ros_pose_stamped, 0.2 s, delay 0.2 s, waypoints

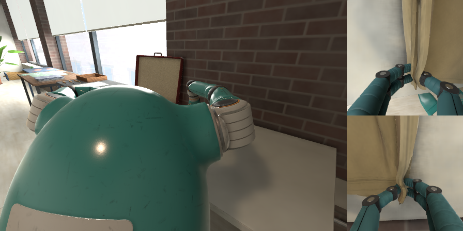R 733 -157 110, 22 -15 -96, 57 82 0, 1, tips 0 -12 145, 12 5 146, -12 7 146. L 421 80 110, -6 -20 -98, -57 -80 20, 0, tips 0 26 144, 12 9 142, -12 10 141. Base. Camera -293 -160 552, 91 14 -38, 15 -99 0
right_pose: {position: {x: 0.7333, y: -0.1572, z: 0.1104}, orientation: {x: 0.296, y: 0.946, z: -0.042, w: 0.127}}
right_gripper: {position: 0.0011}
right_thumb: {thumb_x: 0.0000, thumb_y: -0.0123, thumb_z: 0.1454}
right_index: {index_x: 0.0115, index_y: 0.0052, index_z: 0.1464}
right_middle: {middle_x: -0.0115, middle_y: 0.0065, middle_z: 0.1464}
left_pose: {position: {x: 0.4211, y: 0.0805, z: 0.1100}, orientation: {x: 0.947, y: -0.303, z: 0.001, w: 0.103}}
left_gripper: {position: 0.0000}
left_thumb: {thumb_x: 0.0000, thumb_y: 0.0257, thumb_z: 0.1436}
left_index: {index_x: 0.0115, index_y: 0.0086, index_z: 0.1424}
left_middle: {middle_x: -0.0115, middle_y: 0.0099, middle_z: 0.1414}
base: {forward: 0.0000, left: 0.0000, turn_left: 0.000}

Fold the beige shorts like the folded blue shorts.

right_pose: {position: {x: 0.7338, y: -0.1570, z: 0.1099}, orientation: {x: 0.298, y: 0.945, z: -0.049, w: 0.127}}
right_gripper: {position: 0.0433}
right_thumb: {thumb_x: 0.0000, thumb_y: -0.0350, thumb_z: 0.1454}
right_index: {index_x: 0.0115, index_y: 0.0304, index_z: 0.1466}
right_middle: {middle_x: -0.0115, middle_y: 0.0298, middle_z: 0.1465}
left_gripper: {position: 0.0479}
left_thumb: {thumb_x: 0.0000, thumb_y: 0.0364, thumb_z: 0.1458}
left_index: {index_x: 0.0115, index_y: -0.0338, index_z: 0.1465}
left_middle: {middle_x: -0.0115, middle_y: -0.0319, middle_z: 0.1465}
